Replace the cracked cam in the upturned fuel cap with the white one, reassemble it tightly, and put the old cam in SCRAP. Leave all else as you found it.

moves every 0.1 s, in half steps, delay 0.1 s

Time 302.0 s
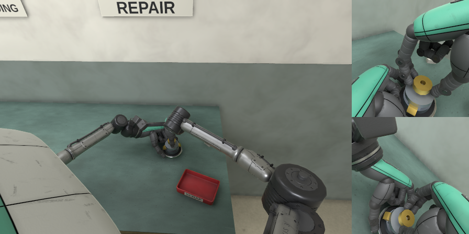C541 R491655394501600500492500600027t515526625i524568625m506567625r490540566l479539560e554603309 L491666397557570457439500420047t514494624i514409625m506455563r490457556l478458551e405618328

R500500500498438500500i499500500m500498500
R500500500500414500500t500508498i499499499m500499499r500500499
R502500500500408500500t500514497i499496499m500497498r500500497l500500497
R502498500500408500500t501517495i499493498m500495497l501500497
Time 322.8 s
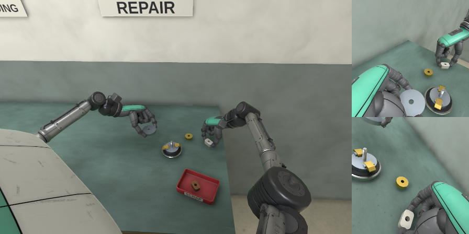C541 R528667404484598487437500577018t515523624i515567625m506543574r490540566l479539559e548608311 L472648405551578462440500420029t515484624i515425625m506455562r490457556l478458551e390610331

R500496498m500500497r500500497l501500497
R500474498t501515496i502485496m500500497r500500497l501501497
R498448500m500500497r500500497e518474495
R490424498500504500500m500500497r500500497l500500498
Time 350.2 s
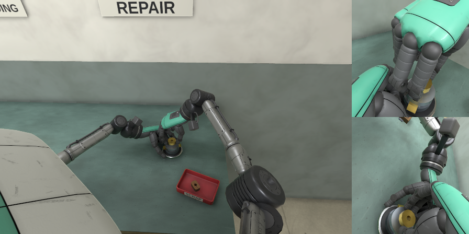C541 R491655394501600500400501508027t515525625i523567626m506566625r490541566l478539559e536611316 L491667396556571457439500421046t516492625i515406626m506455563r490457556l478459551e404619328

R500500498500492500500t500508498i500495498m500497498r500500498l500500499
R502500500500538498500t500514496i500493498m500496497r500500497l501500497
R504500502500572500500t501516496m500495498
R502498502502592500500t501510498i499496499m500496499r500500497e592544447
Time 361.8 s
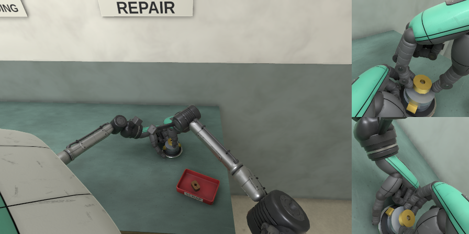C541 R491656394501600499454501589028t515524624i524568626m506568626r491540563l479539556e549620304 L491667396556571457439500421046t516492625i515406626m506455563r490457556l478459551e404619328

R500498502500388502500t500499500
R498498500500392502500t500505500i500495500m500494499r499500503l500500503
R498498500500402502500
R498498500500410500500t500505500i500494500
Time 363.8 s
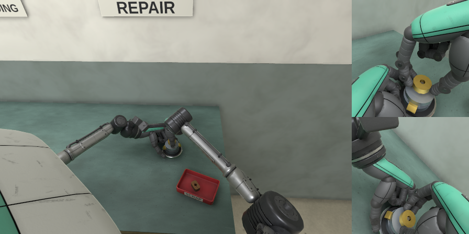C541 R491656394500600500480500598027t514525624i524566625m506567625r490540560l479539553e548622304 L490667396556571457439500421046t516492625i515406626m506455563r490457556l478459551e403619328

R502498502500390500500t500497500i500503500m500503500
R502498502500390502500t500498500l500500501
R500498500498388502500i500503500r500500502l501500502
R498498500498396502500m500501500r500501504
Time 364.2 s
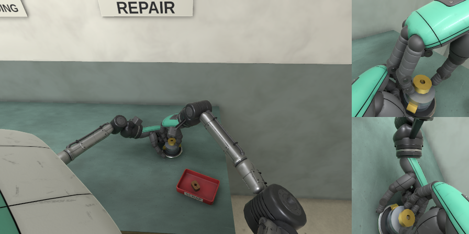C541 R491656394502600500418502557032t515523624i524570625m506570625r490540560l478539554e546618308 L491667396556571457439500421046t516492625i515406626m506455563r490457556l478459551e403619328

R498498500500406502500i500501500
R498500498500422500500r500501503l500500502
R498500498500452500500r500500502
Rr500500502l500500502
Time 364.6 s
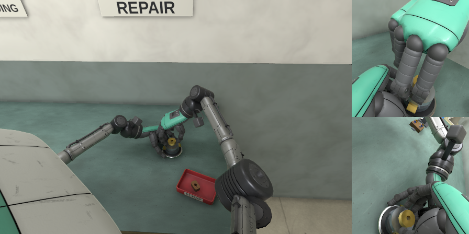C541 R491655394500600500400500493034t515522624i524571625m506571625r490540564l479539556e530608319 L491667396556571457439500421046t516492625i515406626m506455563r490457556l478459551e403619328

Rl500500502
hold
Rl500500502
Ri500499500m500499500
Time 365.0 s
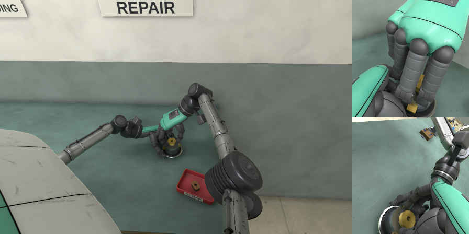C541 R491655394500600500401500485034t515522624i524571625m506571625r490540566l479539559e527606321 L491667396556571457439500421046t516492625i515406626m506455563r490457556l478459551e403619328

R502500500500502500500t500504500i500495500m500495500
R502498502500506500500
R502498504500528500500t500504500i500495500m500495500
R500500502502560500500t500501500i500495500m500495500
R502500500502582500500t500499500i499499500m500495500
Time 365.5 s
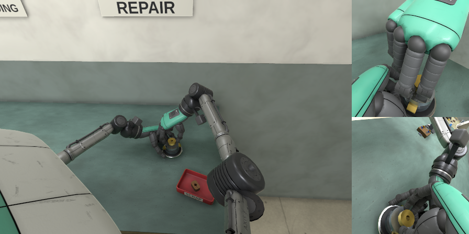C541 R491655395501600500400501493027t515525624i524567626m506566625r490540566l478539560e530608319 L490667396556571457439500421046t516492625i515406626m506455563r490457556l478459551e403619328

R504500498500598500500t501504499i499497499m500498499l500500499
R502500500500608500500t502511498i499495498m500497498r500500497l501500498
R500500500502610500500t502515497i499492498m500494497l501500497
R498500500502608502500
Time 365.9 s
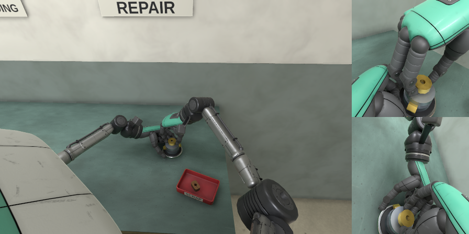C541 R491655395502600499424502564024t514526624i524566625m506565625r490540564l479539558e548619306 L491667396556571457439500421046t516492625i515406626m506455563r490457556l478459551e404619328

R498500500502610502500i498491498m499492497r500500497l501500497e508510488
R498500500502606502500t501511498i499493499m499494498
R498500500502570500500t501504499i500498499m500498499r500500499l500501500
R498500500500520500500t501500500i500501500m501501500r500500502l500500502
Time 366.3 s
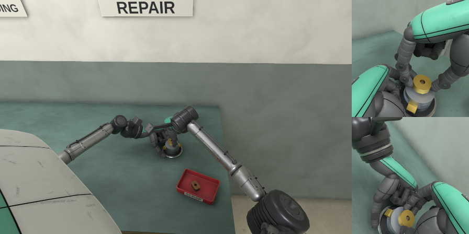C541 R491656394500600500480500598024t513526624i524565626m506564625r491540561l479539555e548621305 L491667396556571457439500421046t516492625i515406626m506455563r490457556l478459551e404619328

R498500500498460498500t501499500i500502500m501502500r500500502
R500500500498414498500t501499500i500503500m500502500
R502500502498394500500t501498500i500503500m500503500
R502498502500392502500t500497500i500503500m500503500
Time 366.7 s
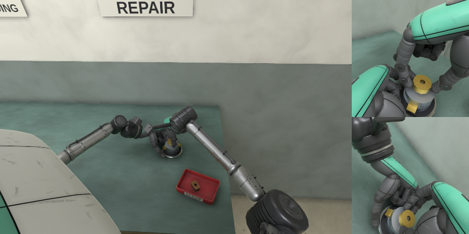C541 R491656394502600500463501593028t514524624i524567626m507567625r491540563l479539557e549620305 L490667396556571457439500421046t516492625i515406626m506455563r490457556l478459551e403619328

R500498502500390502500t500498500i500503500m500503500
R500498500500390502500t501502500i499497500m500498500r499500503l500500502
R498498500500398502500t501506500i499494500m500495500
R498500500500408500500l500500502
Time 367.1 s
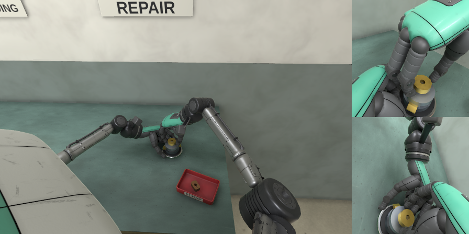C541 R491656395501600500408501539032t514523624i524570626m507569625r490540564l479539558e544616311 L491667396556571457439500421046t516492625i515406626m506455563r490457556l478459551e403619328

R500500498500422498500t500505500i500499500m500494500r500500501
R500498498500454500500t500503499i500497499m500498499
R502500500500494500500t500509498i500494498m500497498r500500498l500500498
R504502500500538498500t500511497m500496498r500500497l501500497
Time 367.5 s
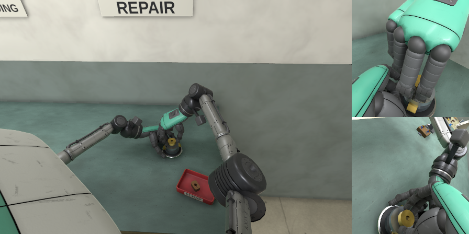C541 R491655395500600500401500487026t515525625i524566626m507565626r490540566l479539560e528607320 L490667396556571457439500421046t516492625i515406626m506455563r490457556l478459551e403619328

R504500500500570498500
R504498500500588500500t501512497i499494498m499495498r500500497l501501497e588544447
R502498502502598502500t502512497i498493498m499493497r500500497
R500500500502606502500t503514496i498492498m499492497l500500498
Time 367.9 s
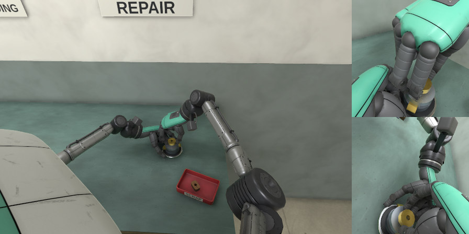C541 R491655395501600499404502528024t514527624i524566625m507565625r490540563l479539557e541614313 L491667396556571457439500421046t516492625i515406626m506455563r490457556l478459551e403619328

R500500500502608500500r500500497l500500498e533534459
R498500500502608500500m500494498l500500498
R498500500500610502500r500501497l500501498
R498500500502598502500t501510498i499495499m500496499r500500499l500500499
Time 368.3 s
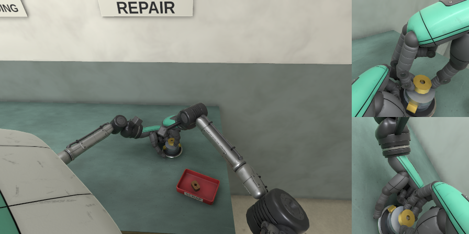C541 R491656394501600500450501587023t515526624i524565625m506564625r490540559l479540554e549621304 L491667396556571457439500421046t516492625i515406626m506455563r490457556l478459551e404619328

R498500500502556500500t500502500i500499500m500499500r500500501l500500501
R498500500500502498500t501500500i500501500m500501500
R500500500498446498500t501499500i500502500m500501500
R502500500498408500500t501499500i500503500m500502500
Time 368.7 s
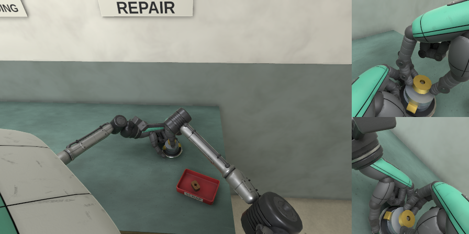C541 R491656394501600501488499599026t514525624i524566625m506565625r490540559l478540554e547623304 L490667396556571457439500421046t516492625i515406626m506455563r490457556l478459551e404619328

R502498500498392500500t500498500i500503500m500502500
R502498502500390500500m500503500
R500498502500390502500t500499500m500502500
R498500500498390502500t500504500i500496500m500496500r500500506l501499506
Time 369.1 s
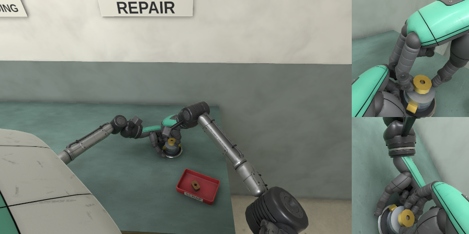C541 R491656394502600500426501568030t515523624i524569625m506568625r490540560l478540554e548619306 L490667396556571457439500421046t516492625i515406626m506455563r490457556l478459551e403619328

R498498500500400500500t500506500i500495500
R498498500500412500500i500495500m500495500
R500500498500432500500t500502499i500498499m500499499l500500501
Rt501507498i499496498m500497498r500500499l500500499
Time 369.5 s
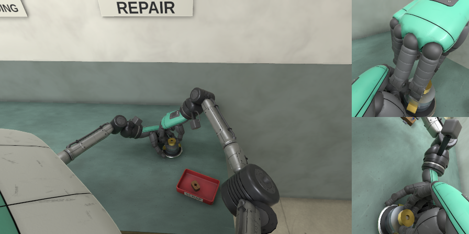C541 R491655395500600500400500496026t515525625i524566626m506565626r490540566l479539560e529608319 L491667396556571457439500421046t516492625i515406626m506455563r490457556l478459551e403619328

R502500498500506500500t501513496i499494498m500495497r500500497l500500497
R504500500500548498500t501516497m500494498l501500497
R502498500500576500500t502515497i499494499r500500497
R502498500502594500500r500500497l501501497
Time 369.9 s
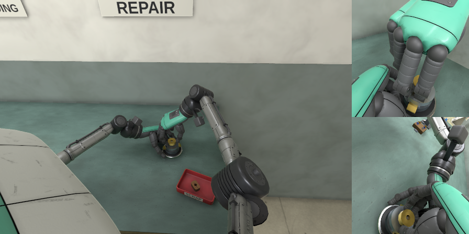C541 R491656395501600500400501502024t514526624i524566625m506565625r490540563l479539557e533610317 L490667396556571457439500421046t516492625i515406626m506455563r490457556l478459551e403619328

R500500500502604500500i499493498e578534444
R500500500502610502500r500500497l500500498
R498500498502608502500r500500497l500500498
R498500498500610502500
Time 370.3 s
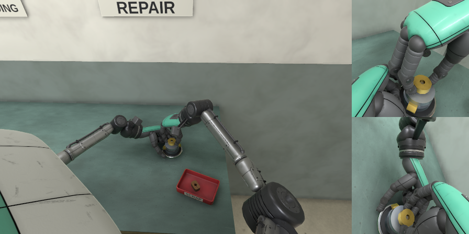C541 R491656395502600500426501567023t515527624i524566625m506565625r490540560l479540554e548618306 L491667396556571457439500421046t516492625i515406626m506455563r490457556l478459551e404619328

R496500500500612502500t502512497
R496498502502582502500t501506499i499497499m500497499
Rt501500500i500501500m500501500r500500501l500500501
Rt501500500
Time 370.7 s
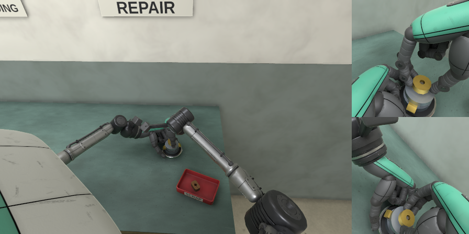C541 R491656394500600501491499600025t514526625i524566625m506565625r491540558l479540553e547622305 L490667396556571457439500421046t515492625i515406626m506455563r490457556l478459551e404619328

R500500500498498498500t501499500i500503500m500502500
Rt501499500i500503500m500502500
R498500500t501498500i500504500m500504500
Ri500502500m500503500
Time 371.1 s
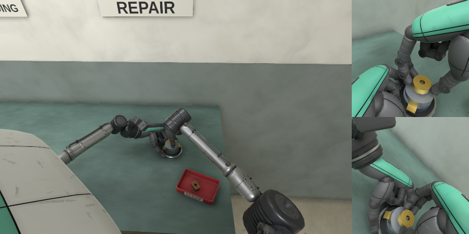C541 R491656394501600500491500600029t514524625i524568625m506567625r491540559l479540554e547621305 L490667396556571457439500421046t515492625i515406626m506455563r490457556l478459551e403619328

hold
R502500500500490500500m500501500r500500502l500500501
R502500498498450500500m500501500r500500503l500500502
R502500498498412500500r500500504
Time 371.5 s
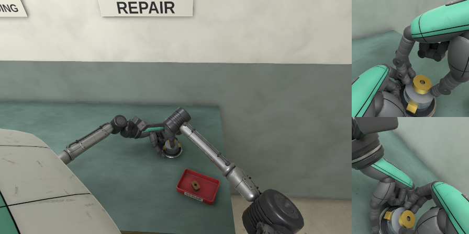C541 R491656394501600500488500599033t514522625i524570625m506570625r491540560l478540554e547621305 L490667396556571457439500421046t515492625i515406626m506455563r490457556l478459551e403619328

R504496500500394502500r499501503l500500502
R504496502500392502500r499501503
R500498502500390502500r500500502l500500502
R498498502500390502500t501504500i499498500m500497500r500500502l501499503
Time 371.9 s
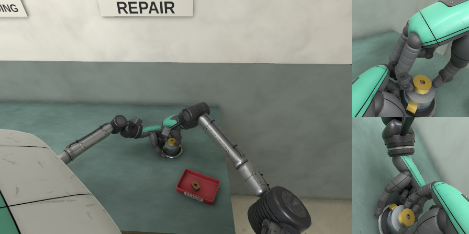C541 R492656394502600499428502569033t514522625i524570625m506571625r490540564l478540557e549618306 L491667396556571457439500421046t515492625i515406626m506455563r490457556l478459551e403619328

R498498500500398502500t501506500i499496500m500495500
R498500500500410500500t500506500r500500501
R500500498500428500500t500505500i500496500m500495500
R500500498500462500500t500503499i501500500m500499500
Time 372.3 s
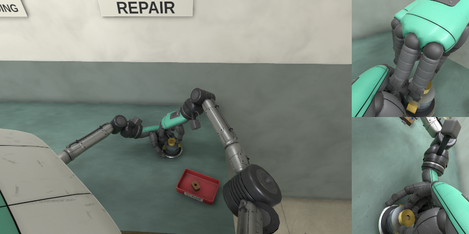C541 R491655395500600500400500504026t515526625i523568625m506567625r490540566l479539559e534611317 L491667396556571457439500421046t515492625i515406626m506455563r490457556l478459551e403619328

R502500500500502498500t500508498i500498500m500497499r500500499l500501499
R502500500500546498500t500514496i499496499m500495498r500500497l500500497
R502500500502576500500t500511497i499497499m500496498l501500497
R502500500502594500500t501512497i499496499m500494498r500500497l501500497e590544443
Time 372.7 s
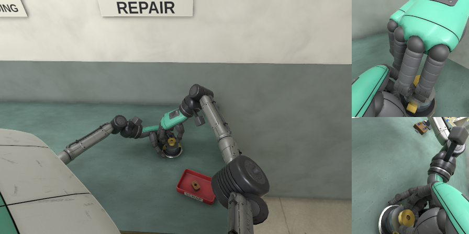C541 R491655395501600499400501501024t515527625i524567625m506566626r490540565l479539558e533610318 L490667396556571457439500421046t516492625i515406626m506455563r490457556l478459551e403619328

R502500502502604500500i499495499r500500497l501501498
R500500500500606502500t501512497m500493498r500500497l500500498e553528454
R498500500500608502500t500513497i499494499r500500497l500500498e525534465
R498500500500610502500t500515496i499493498m500492497r500500497l500500498
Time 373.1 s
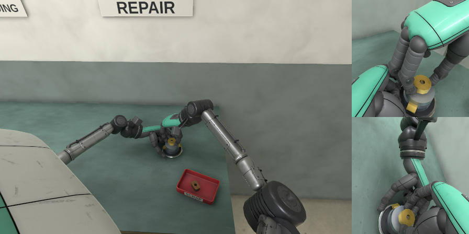C541 R491656394501600500425501566024t516528624i524567625m506566625r490540561l479540555e548618307 L491667396556571457439500421046t516491625i515406626m506455563r490457556l478459551e404619328

R498500500502612500500t501515496l500501498
R500500500502586500500t501508498i500497499m500496498r500500499l500500499
Rt501500500i500501500m499500500r500500501l500500501
R500500502498484498500t501499500i500502500m500501500
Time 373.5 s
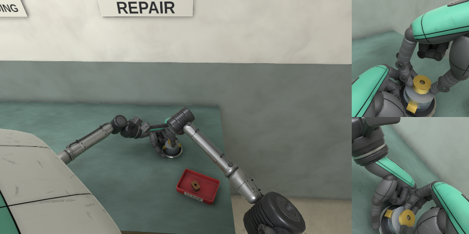C541 R491656394500600500488500599024t514527624i524566625m506566625r490540559l479540553e547623304 L491667396556571457439500421046t516491625i515406626m506455563r490457556l478459551e404619328

R500500502498432498500t501499500i500502500m500502500
R502500500498400500500t500499500i500503500m500503500r500500501
R502498500500390500500t499498500i500503500m500503500
R502496502500390502500t499497500m500503500
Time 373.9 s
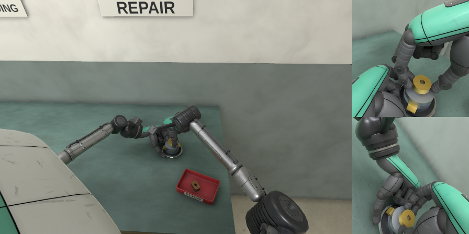C541 R491656394501600499444501583029t515525625i524569625m506569625r490540560l479540554e549620305 L491667396556571457439500421046t515492625i515406626m506455563r490457556l478459551e403619328

R500498500500390502500t500498500r500500502l500500502
R498498500500394502500t500506500i500496501m500495500r500500506l500499506
R498498500500404500500m500495500
R498500500500414500500i500495500m500495500
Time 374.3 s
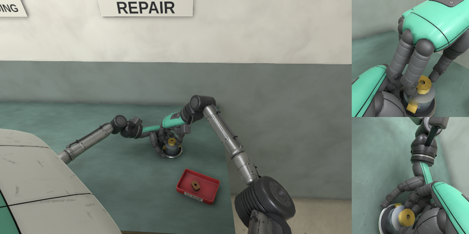C541 R492656394501600500404501529031t515524625i524570625m506570625r491540563l479539556e541615312 L491667396556571457439500421046t516492625i515406626m506455563r490457556l478459551e403619328

R498500498500440500500t500502499i500498499m500499499
R498500498500476500500t500507498i499496499m500497499r500501499l500500499
R502500500500520498500t501514496i499494499m500495498r500500497l501500497
R504500500500560498500t501518495i499493498m500494498
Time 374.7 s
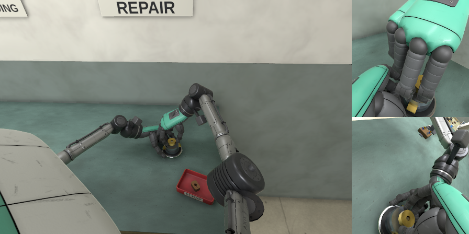C541 R491655395500600500401500487026t515525625i524567625m506566625r490540566l478539560e528607320 L490667396556571457439500421046t516492625i515406626m506455563r490457556l478459551e403619328

R504500500500586500500t501515496i499495498m500495498r500500497l501501497
R502500500502602500500t501512498i499495499r500500497l501501497e586542442
R500500502502608500500t501512497i499494499m500494498
R500500500502610502500t501514497m500493498r500500497l500500498
